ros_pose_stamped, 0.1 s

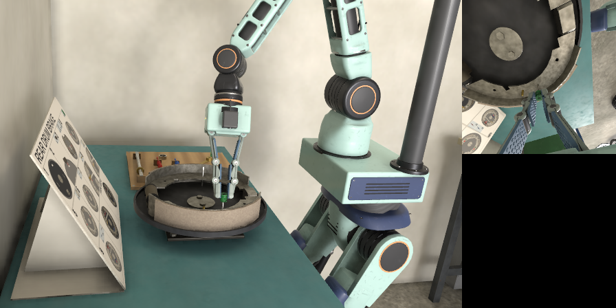R 379 141 122, 6 39 -92, -99 13 -1, 14. Base. Camera 631 1041 514, -26 -91 -32, -96 25 9
pose: {position: {x: 0.3789, y: 0.1414, z: 0.1221}, orientation: {x: -0.647, y: 0.736, z: 0.129, w: 0.152}}
gripper: {position: 0.0139}
base: {forward: 0.0000, left: 0.0000, turn_left: 0.000}

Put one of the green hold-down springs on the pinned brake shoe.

pose: {position: {x: 0.3791, y: 0.1414, z: 0.1163}, orientation: {x: -0.646, y: 0.736, z: 0.129, w: 0.152}}
gripper: {position: 0.0000}
base: {forward: -0.0001, left: -0.0001, turn_left: 0.000}
